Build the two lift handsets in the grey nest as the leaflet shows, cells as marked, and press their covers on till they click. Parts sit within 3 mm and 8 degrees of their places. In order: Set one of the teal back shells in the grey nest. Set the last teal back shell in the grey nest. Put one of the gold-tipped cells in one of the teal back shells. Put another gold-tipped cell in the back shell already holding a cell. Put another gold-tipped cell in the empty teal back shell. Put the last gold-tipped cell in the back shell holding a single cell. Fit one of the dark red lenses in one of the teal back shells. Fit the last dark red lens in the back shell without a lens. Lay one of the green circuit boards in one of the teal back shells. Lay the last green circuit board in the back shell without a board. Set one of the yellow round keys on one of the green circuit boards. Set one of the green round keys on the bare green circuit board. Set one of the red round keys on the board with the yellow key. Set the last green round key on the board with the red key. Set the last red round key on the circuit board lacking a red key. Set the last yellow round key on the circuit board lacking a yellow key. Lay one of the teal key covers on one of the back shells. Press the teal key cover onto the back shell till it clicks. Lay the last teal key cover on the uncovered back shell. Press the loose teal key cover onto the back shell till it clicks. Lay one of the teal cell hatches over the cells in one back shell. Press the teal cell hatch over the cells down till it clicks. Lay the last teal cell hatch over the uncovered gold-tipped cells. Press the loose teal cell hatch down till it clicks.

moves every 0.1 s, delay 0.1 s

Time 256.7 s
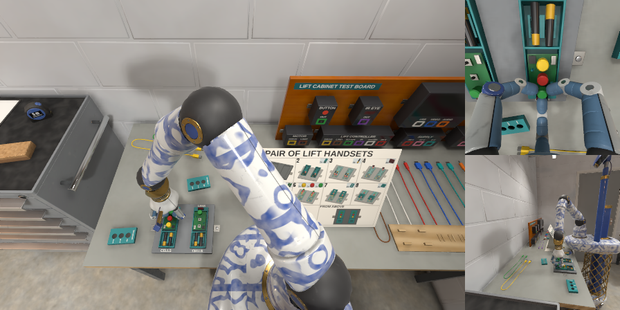C555 R447691324499600499414500551016t500483632i514508632m486508632e493563311

Ri501501501m499501501
hold
R500499500t500499501
R500496500i501500501
R500490500
R504482501t500498500i503501500m498501500
R513471503
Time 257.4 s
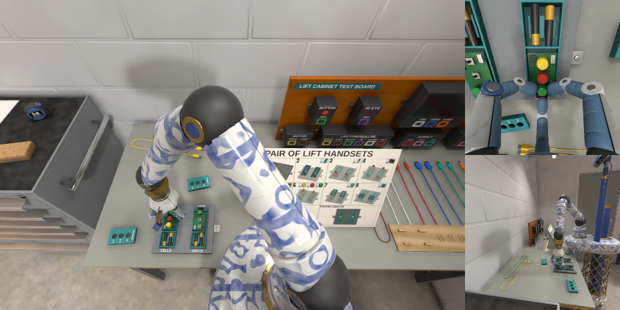C555 R447690324499600499414500551019t500482633i515509633m484508632e494561310

R522463505500499499500
R530458507
R533457508500498500500
R535457508500498500500
R535457507500498499500
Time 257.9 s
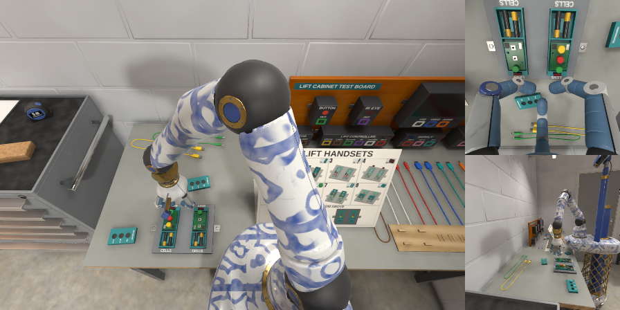C555 R459670326499600500413499550023t500480633i518510632m483509632e510547305

R535457508500498499500
R535457508500498499500
R535457508499498499500
R535457508499497499500
R536457509
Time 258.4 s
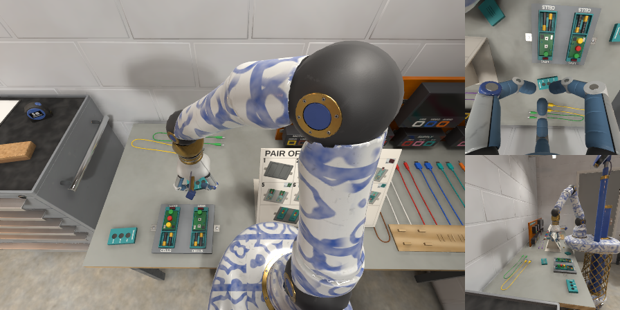C555 R478647330499600500411499547024t500480633i518510632m483509632e528535289

R537459509500497499500
R541463509500497499500
R545470511500496499500
R549478512499496499500
R552486512499496499500
